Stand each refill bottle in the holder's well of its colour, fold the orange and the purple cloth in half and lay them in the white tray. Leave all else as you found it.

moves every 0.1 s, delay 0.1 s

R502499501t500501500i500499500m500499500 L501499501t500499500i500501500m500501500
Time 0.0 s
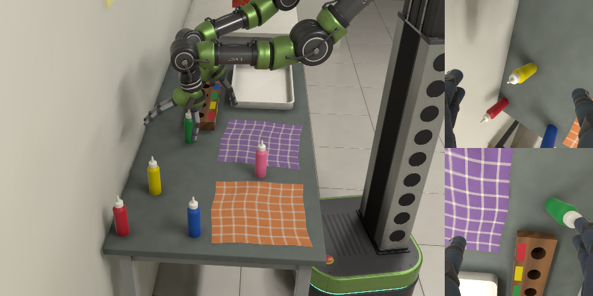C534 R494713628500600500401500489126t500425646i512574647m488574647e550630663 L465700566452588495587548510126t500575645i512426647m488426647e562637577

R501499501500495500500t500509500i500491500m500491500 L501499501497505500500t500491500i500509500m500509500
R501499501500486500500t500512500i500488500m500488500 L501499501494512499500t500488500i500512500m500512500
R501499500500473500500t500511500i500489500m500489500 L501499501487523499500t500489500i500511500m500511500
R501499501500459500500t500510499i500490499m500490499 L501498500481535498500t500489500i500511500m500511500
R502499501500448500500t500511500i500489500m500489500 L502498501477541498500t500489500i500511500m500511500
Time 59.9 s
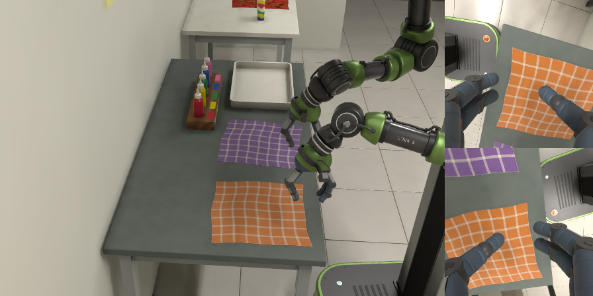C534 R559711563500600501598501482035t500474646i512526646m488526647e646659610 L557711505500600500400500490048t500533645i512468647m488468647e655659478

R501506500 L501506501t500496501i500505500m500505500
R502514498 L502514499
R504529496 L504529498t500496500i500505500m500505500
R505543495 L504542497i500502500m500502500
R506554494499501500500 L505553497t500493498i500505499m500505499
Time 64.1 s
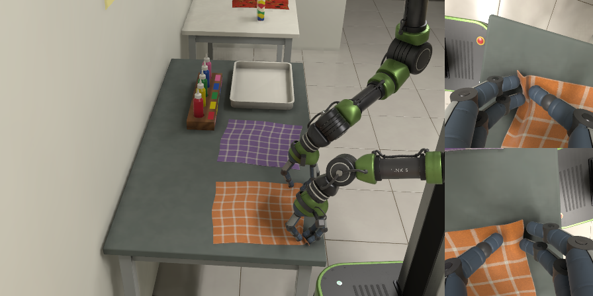C534 R562747560500600499598500481022t500473645i512517646m488507648e642660608 L559748504500600500400500491000t500517642i512496643m488503643e651660480

Ri500483493m500483491
Rt500516493i500489496m500486493
Lt500483492i500510495m500516492
Rt500515494m500485493 Lt500482492
Li500510495
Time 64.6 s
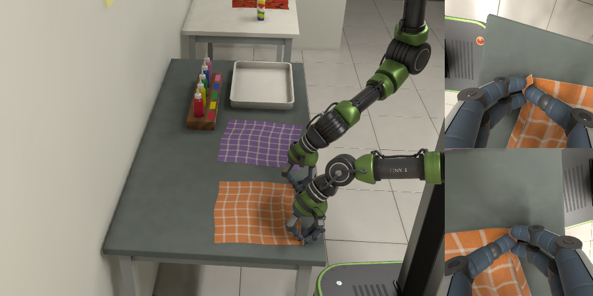C534 R561748560500600500598500481000t500486641i512499640m488496643e641660607 L558748504500600500400500491000t500516642i512500642m488504644e652660480

R500500500t500516493i500494498
Rt500517493m500485492 Li500510495
R500499500 L501499500
R500493500t500517492i500493497 L500493500i500510495
R500484500t500517492 L499484499t500481492
R499467500i500492496 L498467499
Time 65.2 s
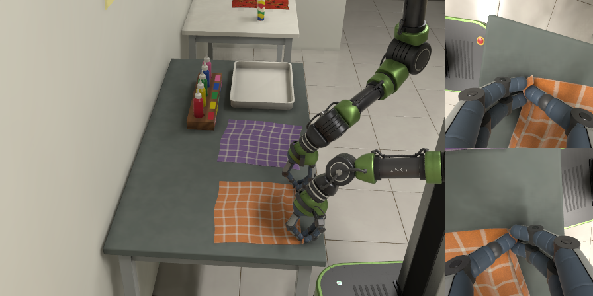C534 R561746560500600500598500481000t500487642i512499641m488496644e642660608 L558746504500600500400500491000t500516642i512501642m488504644e652659480

R497451500t500518491 L497452499i500510495
R496439500 L496439500
R495432500 L495432499
R494429500 L494428499
R493427500 L493427500
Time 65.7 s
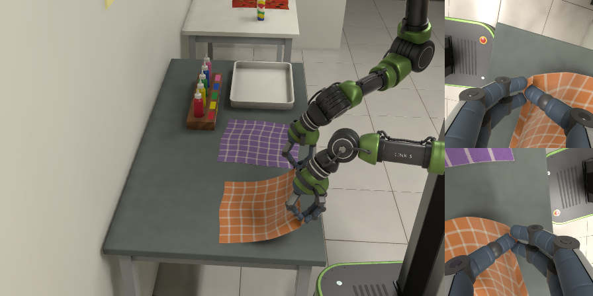C534 R559723560500600500598500481000t500487642i512499641m488496644e645659610 L556723504500600500400500491000t500516643i512501642m488503644e655659479

R492427500 L492427500
R491427500 L491427500
R490427501 L490427500
R489428501 L490429500
R490434501 L490434500
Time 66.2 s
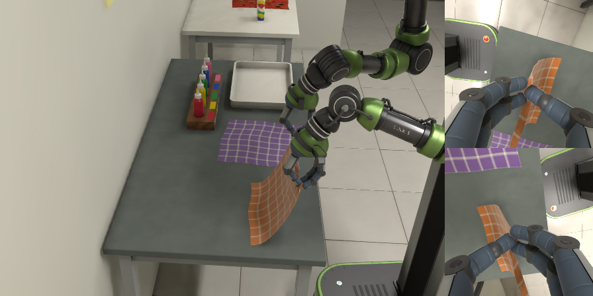C534 R556697560500600499598500481000t500487642i512499641m488496644e642660607 L553696504499600500400499491000t500516643i512501642m488503644e652660480

R491442501 L491442500
R494456500 L494456500
R496469500 L496469500
L499482500
R500491500 L500491500501499500500
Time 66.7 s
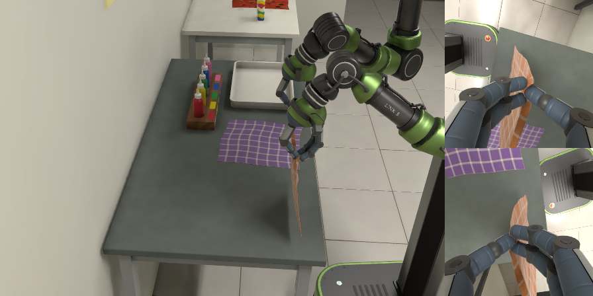C534 R552677560500600500598500481000t500487642i512499641m488496644e632662600 L549677504500600500400500491000t500516643i512501642m488503644e640661484

hold
hold
L501499500500500500500
hold
R501500501
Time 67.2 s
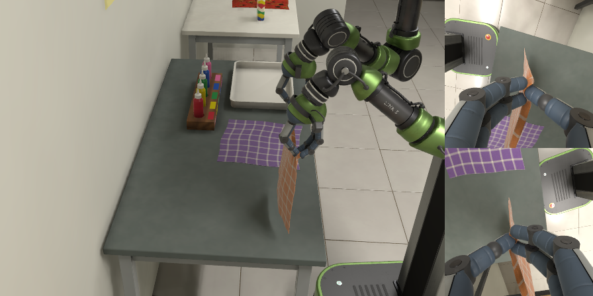C534 R552676560500600500598500481000t500487642i512499641m488496644e632662599 L549676504500600500400500491000t500516643i512501642m488503644e639661484

hold
hold
hold
L501500500
hold
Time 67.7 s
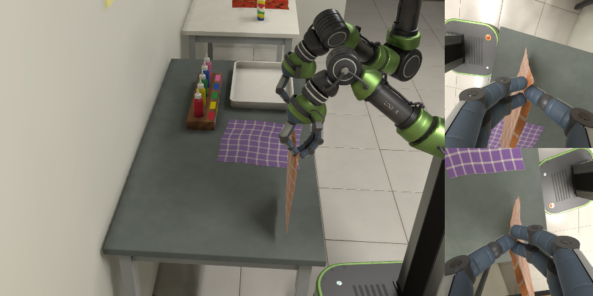C534 R552676561500600500598500481000t500487642i512499641m488496644e632662600 L549676504500600500400500491000t500516643i512501642m488503644e639661484

hold
B500499500
B500495499
B500488498
B499481497
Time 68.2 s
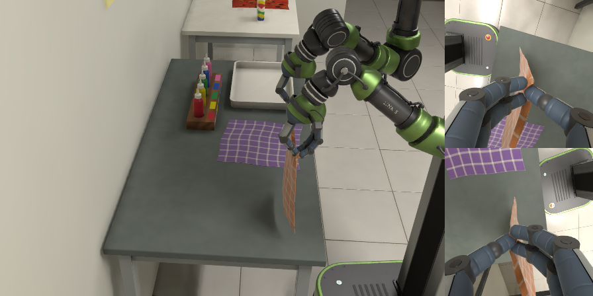C534 R552676562500600500598500481000t500487642i512499641m488496644e632662602 L549676506500600501400500491000t500516643i512501642m488503645e639661487

R501500504500500500500 B499475495
B499469494
B500463493
B499457492
B499452491
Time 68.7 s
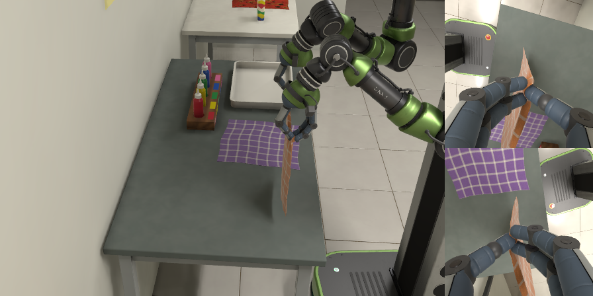C534 R552676581500600500598500479000t500487642i512499641m488496644e633662616 L548676524500600501400500493000t500516643i512501642m488503644e638661500

B499448490
B499444489
B498440489
B498437488
B498434488
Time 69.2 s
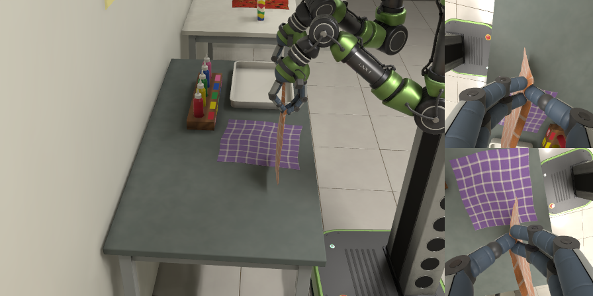C534 R554676619500600500597500474000t500487642i512499641m488496644e636662653 L547676563500600500400500498000t500516643i512501642m488503644e636661537

B498432487
B498431487
B498431487
B498430487
B498430487
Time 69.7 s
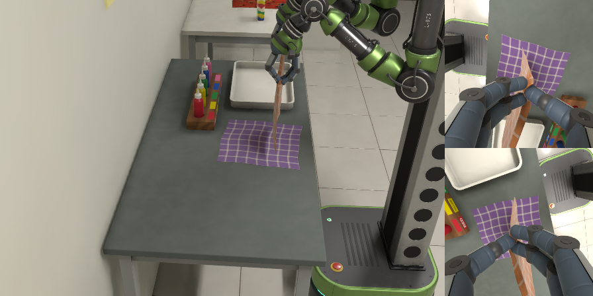C534 R558676662500600500595500470000t500487642i512499641m488496644e642662692 L548676607500600500400500503000t500516643i512501642m488503644e636661576

B498432487
B498434487
B499436488
B499439489
B498443489
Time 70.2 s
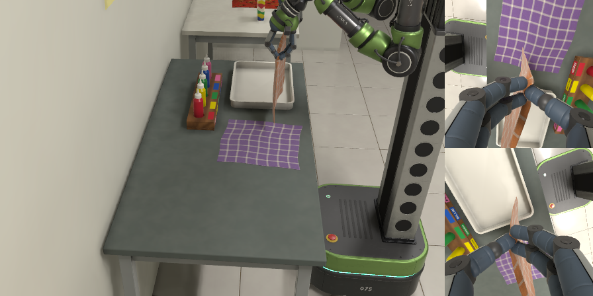C534 R563676699500600500594500466000t500487642i512499641m488496644e647662721 L551676644500600500400500507000t500516643i512501642m488503644e636661606

B498447490
B499451491
Li500510495 B499456492
B499462493
B499468494
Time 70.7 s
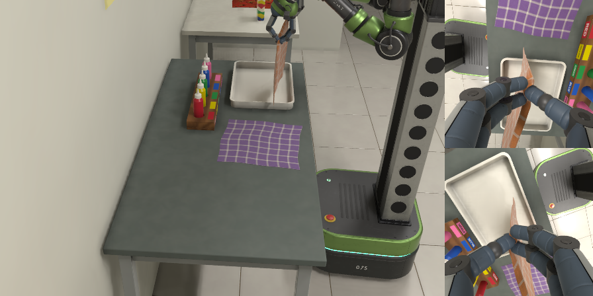C534 R568676730500600500593500462000t500487642i512499641m488496644e654662750 L554676675500600500401500510000t500516643i512502642m488503644e639661635

B500474495
Lt500481491 B500480496
B500486497
B500492498
hold
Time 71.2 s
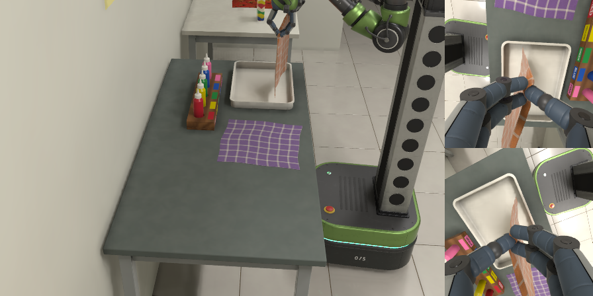C534 R571676743500600500592500461000t500487642i512499641m488496644e657662764 L556676689500600500401500512000t500516643i512502643m488503644e640661650

hold
hold
hold
hold
hold
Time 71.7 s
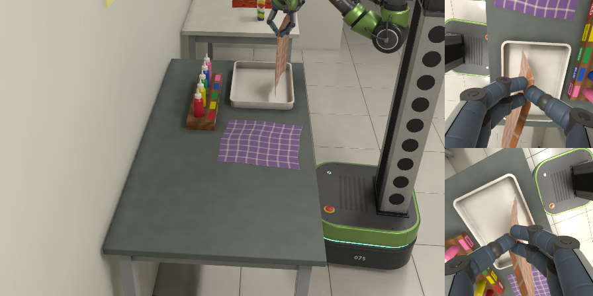C534 R571676742500600500592500461000t500487642i512499641m488496644e657662764 L556676688500600500401500512000t500516643i512502643m488503644e640661650

hold
hold
R497499503500498500500 L502499502500498500500
R491499508500494500500 L502500506500495500500
R481501517500489500500 L501503514500489500500
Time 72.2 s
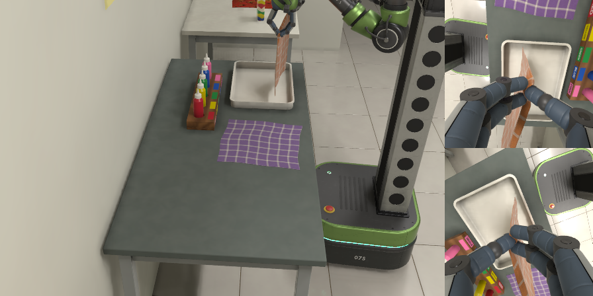C534 R570676743500600500593500463000t500487642i512499641m488496644e656662763 L556676689500600500401500510000t500516643i512502642m488503644e639661650

R473506524500486501500 L499508520499485500500
R466517523500487501500 L489520519499486500500
R463529517500491500500 L479531514499490499500
R461537511500495499500 L470539509500495498500
R460541506499498497500 L464542505501498496500
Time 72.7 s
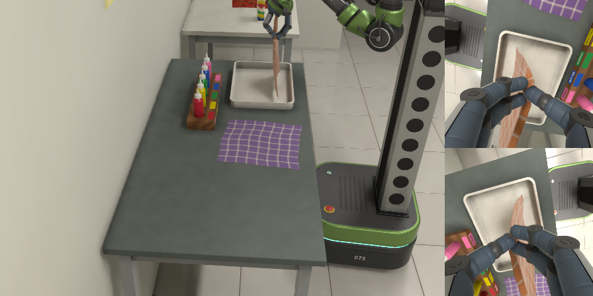C534 R556684751501600500597499477000t500487642i512499641m488496644e651662762 L551684695502600499400502495000t500516642i512502642m488503644e634662653

R460542504499499496500 L461542503501499495500
R459542503499500495500 L460541502501500494500
R458542503499500494500 L459540502501500494500
R458541503498500494500 L459540502501500494500
R458541503498500494500 L459540502500500494500
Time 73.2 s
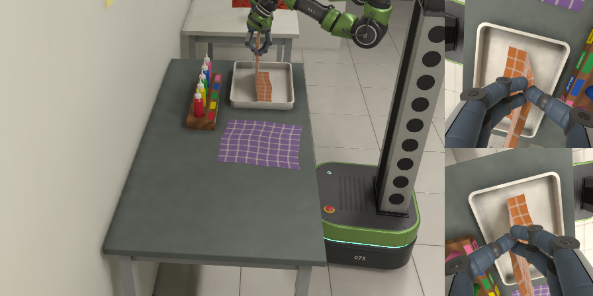C534 R540701753509600498597491478000t500487642i512499641m488496644e636660760 L534701697510599500401510494000t500516642i512502642m488503645e622661659

R458541504498500494500 L460540502500500494500
R459541503498500494500 L460539502501500494500
R461539503499500494500 L462538502501500494500
R468532503499500495500 L468531501
R476523502499500496500 L477523501500500497500
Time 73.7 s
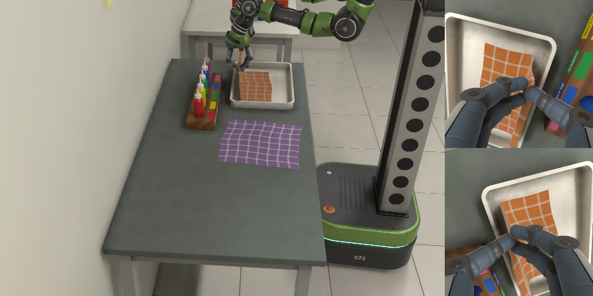C534 R525716754518598496596482478000t500487642i512499641m488496644e620656759 L520716698519598501402519494000t500516642i512502642m488503645e608658664

R487513501 L487513500
hold
R499501500
hold
hold
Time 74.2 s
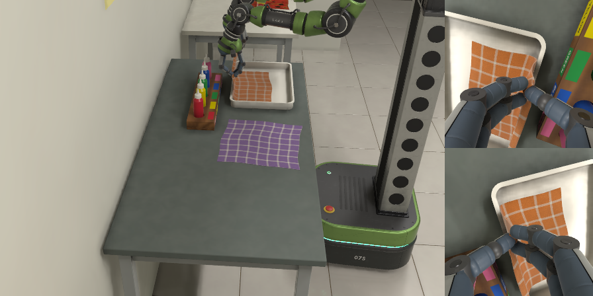C534 R520721754521598495595479479000t500487642i512499641m488496644e611652759 L515721698521598501402521494000t500516642i512502642m488503645e601655666

hold
hold
hold
R507502500501500502500 L508501500500499502500
R515505500501499505500 L517504499500499504500
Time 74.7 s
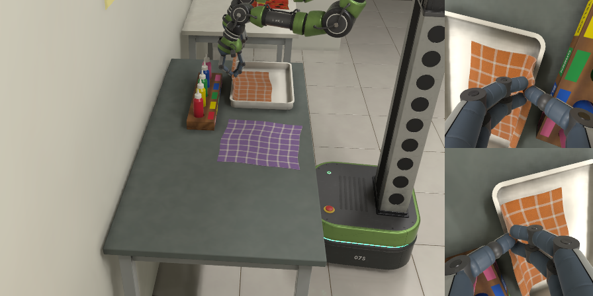C534 R520721754520598495595479479000t500487642i512499641m488496644e611652759 L515721698521598501402521494000t500516642i512502642m488503645e601655666

R529510499502498508500 L531509499500498508500
R541515498502498511500 L543513498500498511500
R548519497503498512500 L551518498499497512500
R549523498502498512500 L552522498499497511500
R544525498502498509500 L548524498499498509500
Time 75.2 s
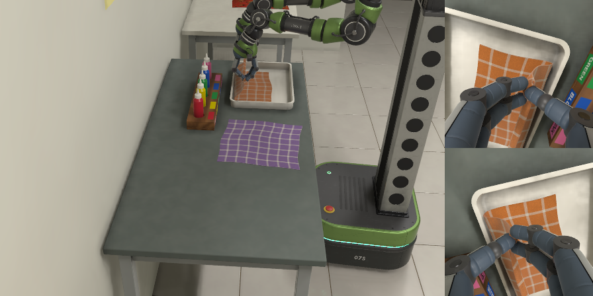C534 R534727754507600499598493481000t500487642i512499641m488496644e633660760 L531727697507600501401507491000t500516642i512502642m488503645e621661660

R539526498501498507500 L541526498500499507500
R534527499 L536527498500499505500
R532529499500499503500 L533529499
R530529499 L532530499
R528528499 L530529499
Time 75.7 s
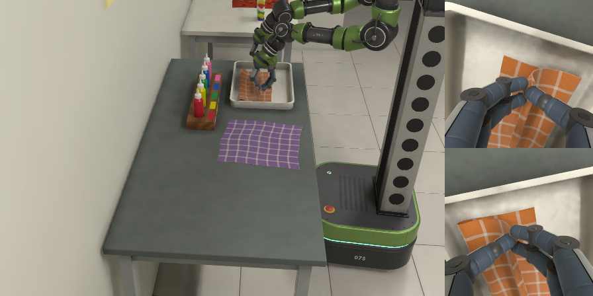C534 R548738753500600500598500482000t500487642i512499641m488496644e648662761 L545738697500600500401500490000t500516642i512502642m488503645e633662653

R523523499 L525524499
R517518500 L518518499
R510510500 L511511499
R506505500
R503502500
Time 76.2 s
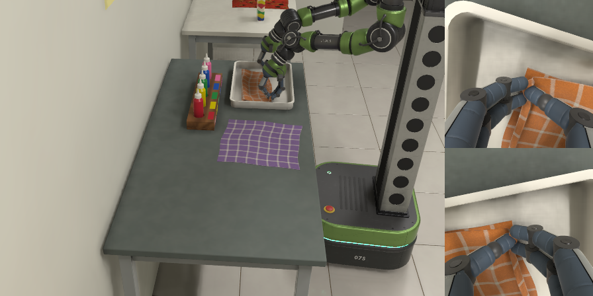C534 R554745753500600500598500483000t500487642i512499641m488496644e653662762 L552745696500600500401500490000t500516642i512502642m488503645e636662651

hold
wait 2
R501499500t500517492i500494497m500486492 L502499500t500482492i500509495m500515491
R502498500t500508497i500503501m500498497 L502498500t500490496i500498499m500502497
R502497500t500495501i500518504m500518501 L503498500t500503501i500482503m500483501
R503497500t500487503i500525505m500525502 L503497500t500511503i500476504m500477502
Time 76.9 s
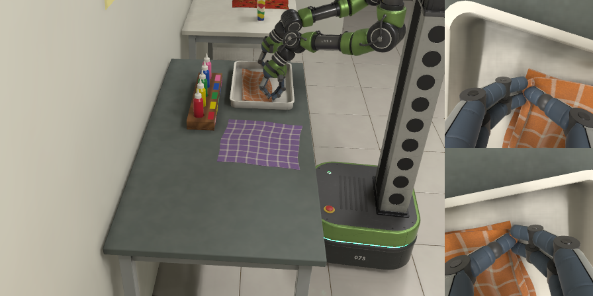C534 R554745753500600500598500483000t500488642i512500642m488498644e653662762 L552745696500600500401500490000t500515642i512500642m488502644e637662651

R503497499t500484504i500526504m500525502 L503497500t500514504i500473504m500475502
R503496499t500488503i500515502m500519502 L503496500t500510503i500484502m500481502
R503493499t500495501m500510501 L503494500t500504501m500490501
R503490499t500499500i500501500m500504500 L503490500i500499500
R504484499m500501500 L504484501
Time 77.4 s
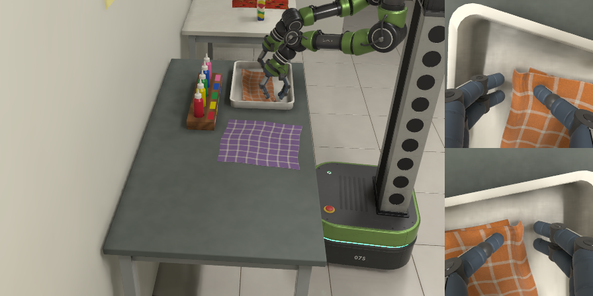C534 R555743752500600500598500483035t500473646i512526647m488525647e654662762 L553743696500600500401500489035t500527646i512474647m488475647e638662650

R504479499 L504479501
R503476500 L503477501
R503472499500501500500 L502476500
R507462498500502500500 L503469498500502500500
R515452495501504500500 L506459495500503500500
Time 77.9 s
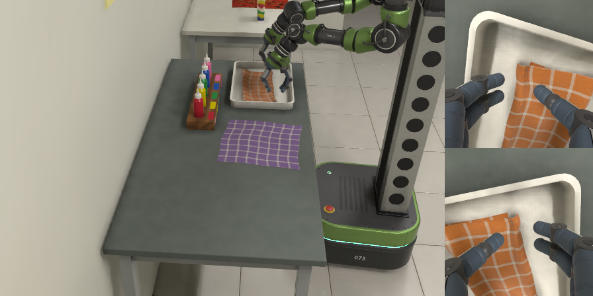C534 R556735752500600500598500482035t500473646i512526647m488525646e657662763 L554735697500600500401500490035t500527646i512475647m488475647e640661649

R531449490501508500500 L513451490500508500500
R544452485500512500500 L520449485500511500500
R551459483500514499500 L524453482500514500500
R549465484500513499500 L524461482500514500500
R538474488500511499500 L519471485499511500500
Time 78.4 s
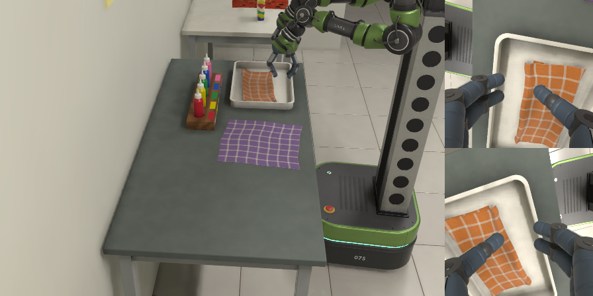C534 R572715747500600501595501468035t500473646i512526647m488525646e671660768 L561715691500600501400500504035t500527646i512475647m488475647e650660642

R526482492500508499500 L513481490499508500500
R515490495 L507489495
hold
L501498499500501500500
hold
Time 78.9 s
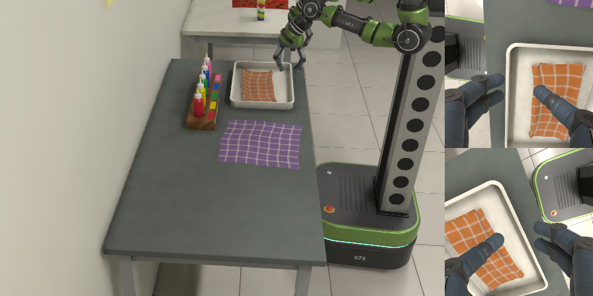C534 R578711744500600501592500461035t500473646i512526647m488525646e674659771 L564711689500600500401500511035t500527646i512475647m488475647e654659640

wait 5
R500500499
hold
hold
hold
B500501500
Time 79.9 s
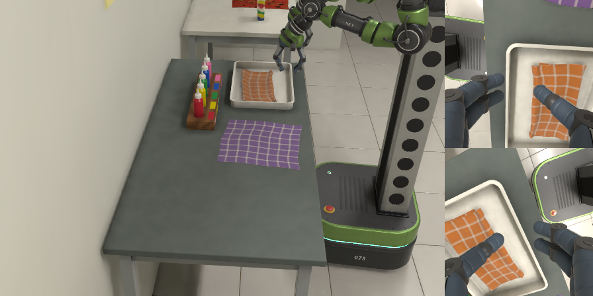C534 R578711744501600501592500461035t500473646i512526647m488525646e674659771 L564711688500600500401500512035t500527646i512475647m488475647e654659640

B500505501
B499514502
B498524503
B498534503
B498543504
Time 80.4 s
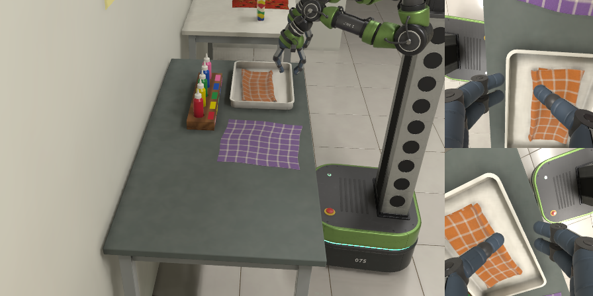C534 R578711739500600500592499462035t500473646i512526647m488525646e673659766 L564711684500600499401500511035t500527646i512475647m488475647e654659634

B497551506
B496556507
B496560507
B496562507
B496564507
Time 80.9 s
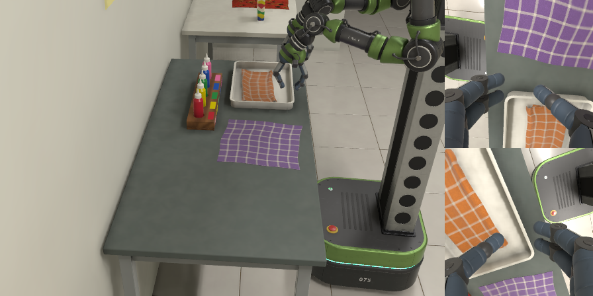C534 R574711704501600500593500464035t500473646i512526647m488525646e668659731 L561711648500600500400500509035t500527646i512475647m488475647e652659599

B496564507
B496562507
B496559507
B496554507
B496548506
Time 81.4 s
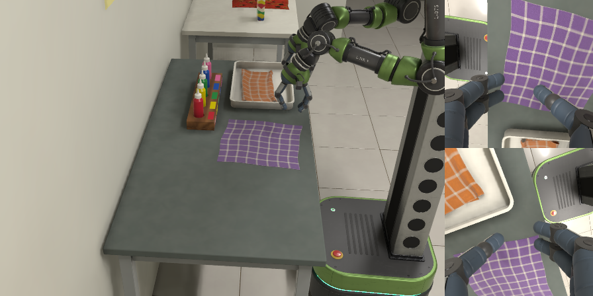C534 R570711667501600501594500467035t500473646i512526647m488525646e664659697 L559711611500600500400500506035t500527646i512475647m488475647e652659565

B497540504
B498531503
B499522503
B499512502
hold
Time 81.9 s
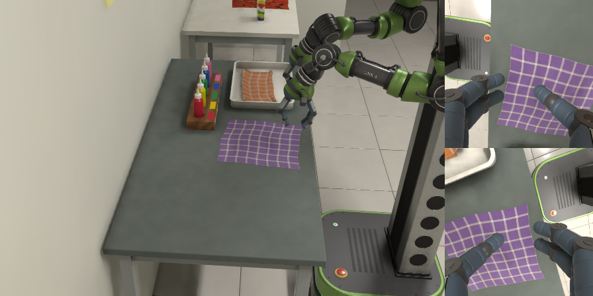C534 R569711648500600501595500468035t500473646i512526647m488525646e662659682 L559711591500600500400500504035t500527646i512475647m488475647e652659550

hold
hold
hold
hold
hold
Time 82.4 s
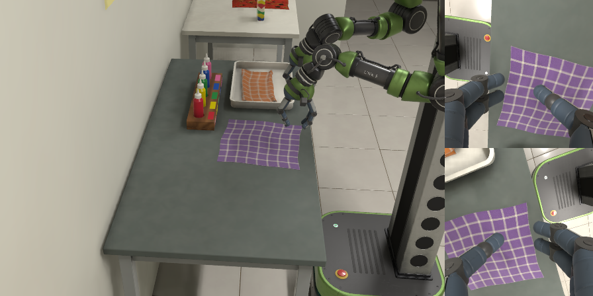C534 R569711649500600500595500468035t500473646i512526647m488525646e662659682 L559711592500600500400500504035t500527646i512475647m488475647e652659550

R501506498 L501506498
R502514498 L502514499
R503529497 L504529498
R504543495500499500500 L506543497500499500500
R505554493 L507554496
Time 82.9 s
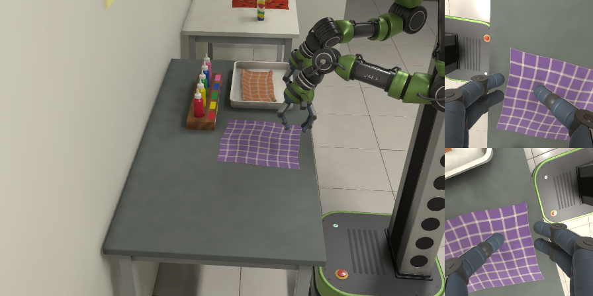C534 R570716648501600501595500468035t500473646i512526647m488525646e662659682 L560716591500600500400500504035t500527646i512475647m488475647e653658549

R505559492 L507560495
R505558494499499501500 L506558496
R504553496 L504553497
R502544498 L503544499
R502535499 L502536500
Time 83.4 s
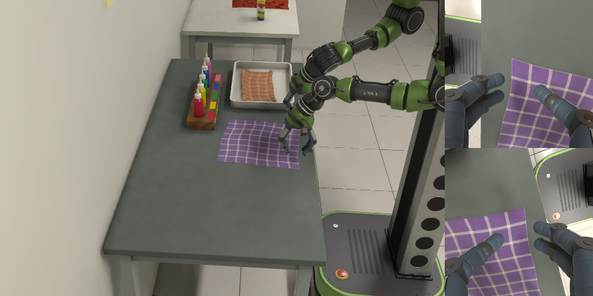C534 R571739645500600500595500469035t500473646i512526647m488525646e659660682 L561739590500600500400500504035t500527646i512475647m488475647e652659550

R501526499 L501526500
R501517499 L501517500
R501509500 L501509500
R501504500
L502503500500499500500t500501500
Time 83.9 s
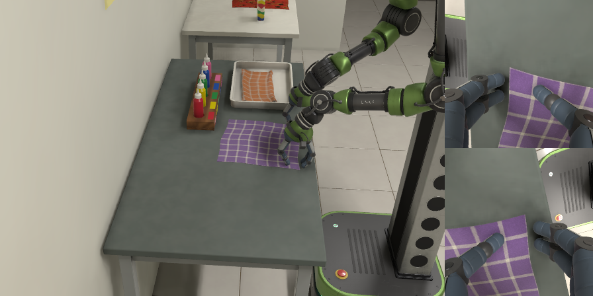C534 R571747645500600500595500470035t500474645i512526647m488525646e657660681 L561747590500600500400500504034t500526645i512475647m488475647e650659551

hold
hold
Lm500499500
Rt500504500i500496500m500496500 Lt500497500i500504500m500504500
Ri500495500m500495500 Lt500496500i500505500m500505500
hold
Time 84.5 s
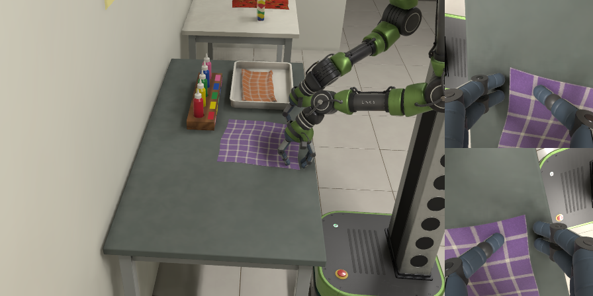C534 R571747645499600500595501469034t500474645i512525647m488524646e657660681 L562747590499600500400499503033t500526645i512476647m488476647e650659551

Rt500499500i500495500m500495500 L501503499t500501500i500505500m500505500
Rt500499500i500495500m500495500 Lt500501500i500505500m500506500
Ri500495500m500495500 Li500505500
Ri500495500m500495500 Li500505500m500506500
Ri500495500m500495500 Li500505500m500506499
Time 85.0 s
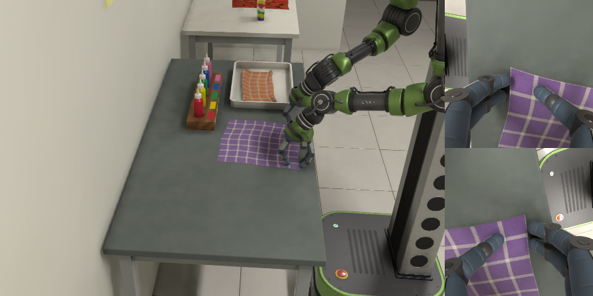C534 R571747645499600500595501469028t500473645i512519647m488517646e657660681 L562747590499600500400499503029t500527645i512483647m488478647e650659551

Rt500499500i500495500m500495500 Li500505500m500506499
Ri500494500m500495500 Li500505500m500506499
Rm500495500 Li500505500m500505500
Ri500494499m500495500 Li500505500m500505500
Ri500493499m500495500 Lt500501500i500506499
